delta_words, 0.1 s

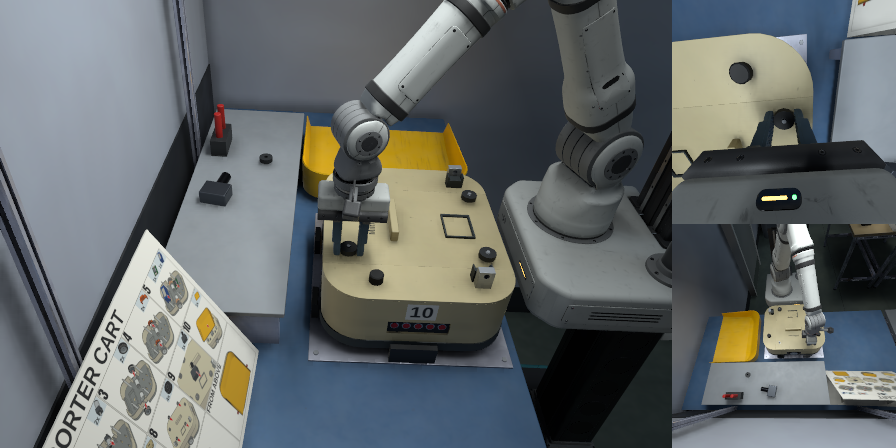R 56 612 694, 0 100 0, -100 0 0, 29. Base. Camera 769, 4 63 78, 100 -6 0

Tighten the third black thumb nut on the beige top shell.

R right 1 away 1 cw 32 close 8 B500500500
